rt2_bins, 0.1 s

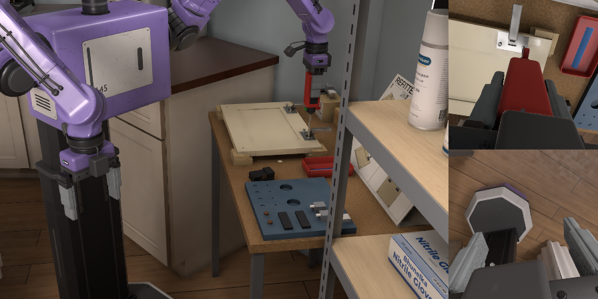R 340 -252 980, 0 0 -100, -1 -100 0, 94. L 307 587 990, 0 1 -100, 77 -63 -1, 46. Base. Camera 1145 -757 1548, -60 67 -44, 74 67 1

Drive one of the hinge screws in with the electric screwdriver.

0 128 128 128 128 128 128 0 128 128 127 128 128 128 157 128 128 128
